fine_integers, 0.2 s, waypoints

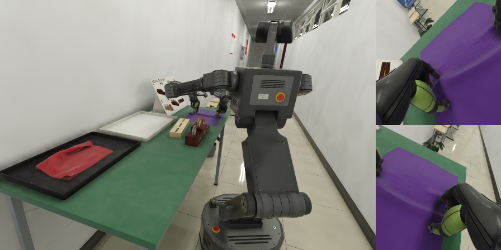R 495 110 800, 12 25 -96, 90 -43 0, 27, tips 15 18 125, 15 76 126, 6 44 74, -10 40 66, -21 39 60. L 565 270 799, 2 5 -100, -90 43 1, 34, tips 15 -13 124, 15 -80 125, 6 -44 74, -10 -40 66, -21 -40 60. Base. Camera -980 490 1235, 94 -10 -33, -9 -99 6
49459,10965,79965,-25118,-15941,-3529,2692,1456,1783,12462,1525,7582,12569,650,4368,7396,-1005,4036,6572,-2122,3863,5983,56476,26973,79913,-16618,26182,522,3392,1493,-1320,12418,1487,-8048,12529,637,-4376,7401,-971,-3987,6618,-2104,-3952,5967,0,0,0

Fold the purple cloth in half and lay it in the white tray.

49431,10946,79737,-25112,-15948,-3529,2695,1452,1724,12416,1458,7568,12571,650,4372,7386,-1010,4039,6544,-2089,3857,5991,56513,26916,79735,-16613,26187,514,3373,1489,-1312,12428,1482,-8054,12526,648,-4390,7334,-977,-3986,6619,-2083,-3954,5981,4,2,-1
